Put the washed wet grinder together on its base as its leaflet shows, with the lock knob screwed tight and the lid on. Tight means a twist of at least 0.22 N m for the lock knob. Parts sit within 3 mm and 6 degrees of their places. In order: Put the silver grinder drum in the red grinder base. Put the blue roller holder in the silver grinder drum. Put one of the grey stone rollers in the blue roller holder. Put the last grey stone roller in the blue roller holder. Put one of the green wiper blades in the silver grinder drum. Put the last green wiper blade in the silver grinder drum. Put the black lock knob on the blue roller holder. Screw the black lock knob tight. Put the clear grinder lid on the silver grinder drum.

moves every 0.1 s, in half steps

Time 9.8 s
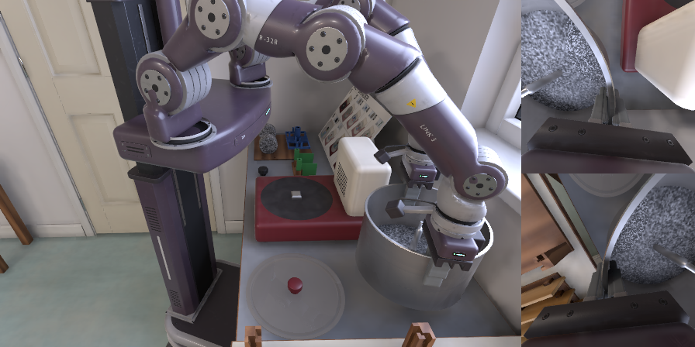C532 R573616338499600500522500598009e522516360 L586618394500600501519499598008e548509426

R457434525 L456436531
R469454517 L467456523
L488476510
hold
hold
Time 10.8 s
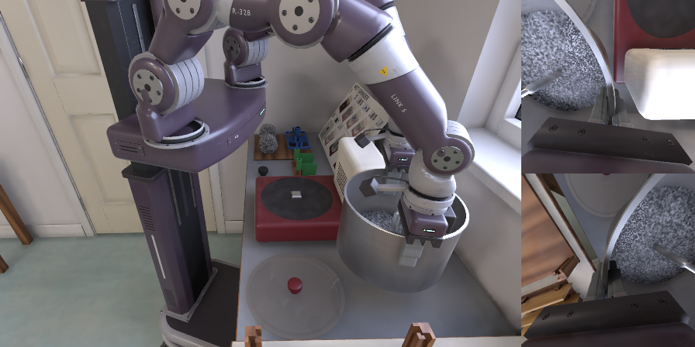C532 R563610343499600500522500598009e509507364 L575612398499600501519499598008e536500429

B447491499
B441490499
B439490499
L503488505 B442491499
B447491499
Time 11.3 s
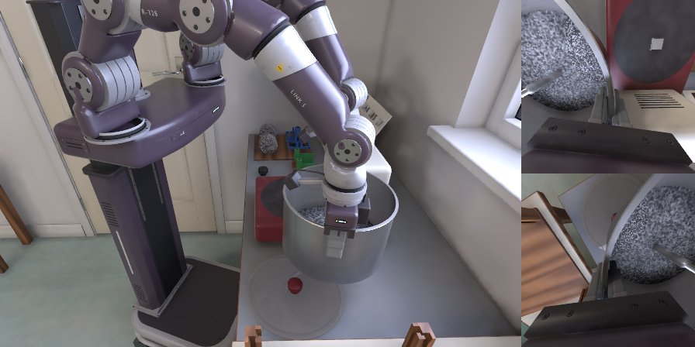C532 R528609348499600500523500597009e479507369 L541611404500600501520499598008e506500434

B456493500
B468495500
B482497499
hold
hold
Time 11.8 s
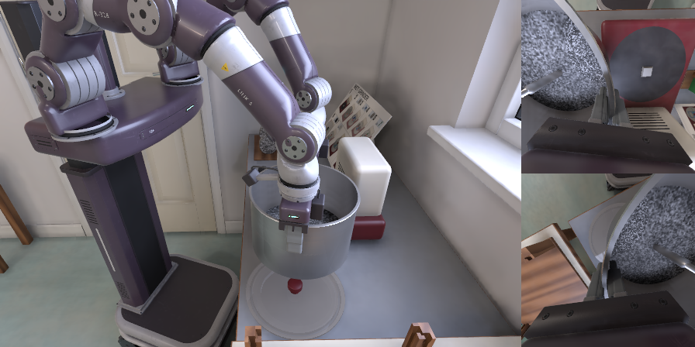C532 R513609351499600500523500597009e464508372 L526611407500600501520499598008e492501437

hold
hold
hold
hold
hold
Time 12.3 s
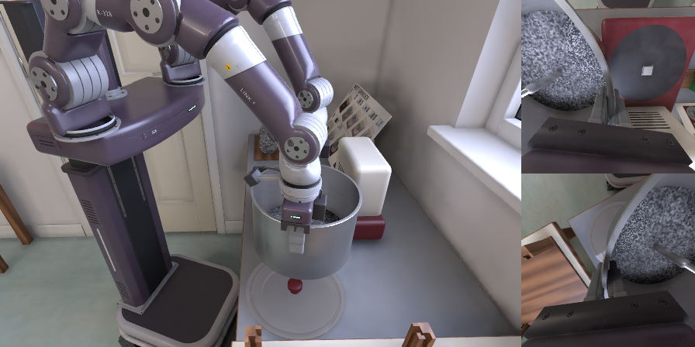C532 R513609351499600500523500597009e464507372 L526611406500600501520499598008e491500437

hold
R498498542500500500500 L498498542500500500500
R498496581 L496496580
R496488603 L494488603
R503478598 L498480599
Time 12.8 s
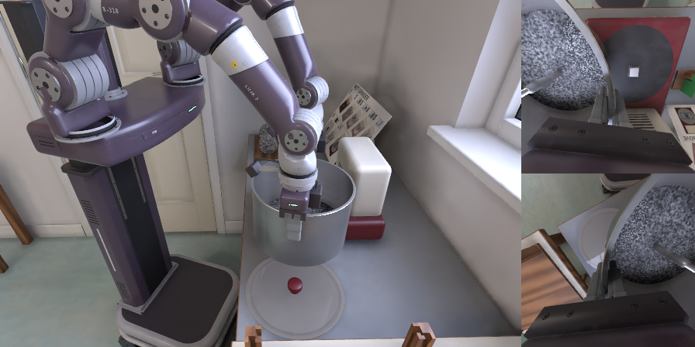C532 R513611364498600500523500597009e465505379 L526613420499600501519500598009e494497443

R503476596 L499486595
R508478593 L502480592
R511482594 L504482592
R511486594 L503486594
R509486595 L503488594502502500500
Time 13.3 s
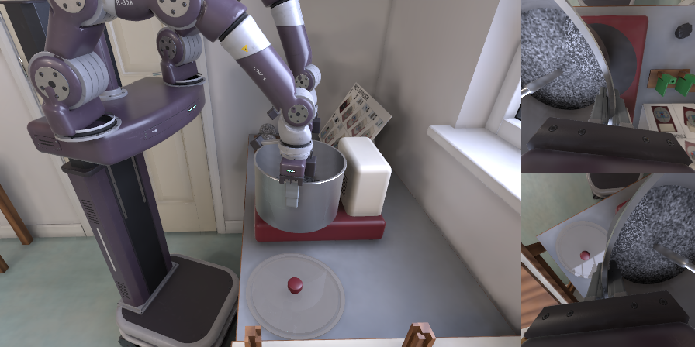C532 R515610389498600500522501597009e466504392 L527611444500600500519500598009e497491458

R511488594 L504488592
R510490581 L502492580
R509494565 L501496563
R506496536 L498498536
R502496511 L496498509
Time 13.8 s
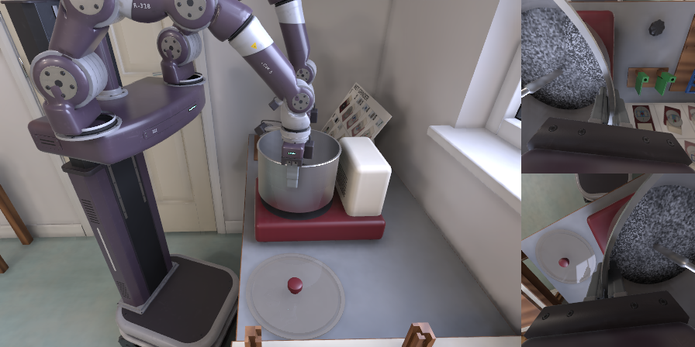C532 R517611408498600500522501598009e467506402 L529613464500600500518500598009e500490470

R500492498 L494496497
hold
hold
hold
R503492494 L495494493
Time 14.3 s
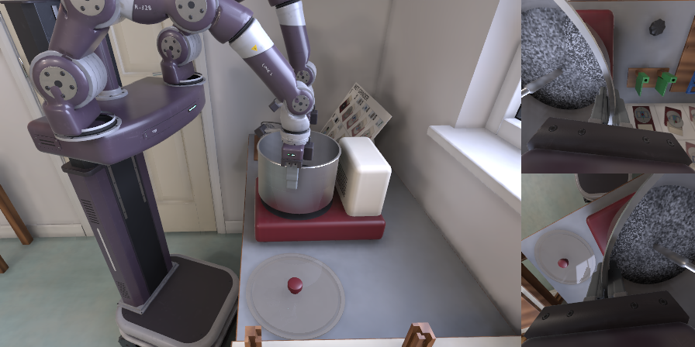C532 R517612408498600500522501598009e467506403 L529614464500600500518500598008e501491470

R504498489 L498500487
R504500489 L498502489
R503500494 L497502493
R500500498 L494502499
R498500500 L492502499
